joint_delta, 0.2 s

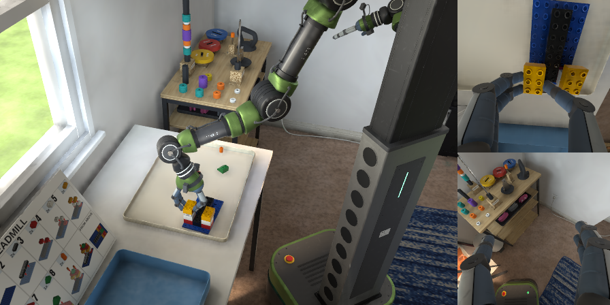R joints 25 -10 126 55 -92 62, 512 -272 362, 72 1 -69, 1 -100 0, 126, tips 0 -75 146, 12 74 147, -12 74 147. L joints 82 18 58 -23 -106 -37, 100 647 79, 2 3 -100, -70 -71 -4, 25, tips 0 21 144, 12 -22 146, -12 -21 146. Torso joints 829. Base. Camera -880 1024 1166, 69 -36 -63, -44 -90 4

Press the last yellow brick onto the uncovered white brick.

L503493505503514499486t500477490i500522492m500523490 B500500500
